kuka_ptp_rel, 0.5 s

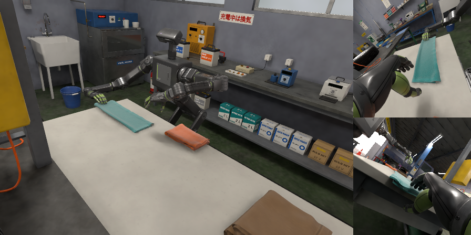R joints 37 33 -15 49 124 -102 -94, 482 -241 792, -2 79 -62, 0 62 79, 59, tips 15 10 124, 21 84 126, 4 84 126, -13 84 122, -28 87 109. L joints -45 105 46 97 148 -61 -56, 434 297 966, -3 -31 -95, -46 85 -26, 67, tips 15 -6 124, 21 -88 125, 4 -88 125, -13 -88 122, -27 -87 110. Torso joints 312. Base. Camera 1216 1193 1549, -65 -59 -47, -70 71 8

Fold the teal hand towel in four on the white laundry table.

R: PTP_REL {A1 0.19, A2 -0.52, A3 -0.22, A4 -1.61, A5 -0.56, A6 -0.39, A7 -1.33}
R: GRIP(59.1)
L: PTP_REL {A1 -0.09, A2 0.10, A3 0.01, A4 -0.10, A5 0.08, A6 0.01, A7 -0.07}
L: GRIP(67.6)
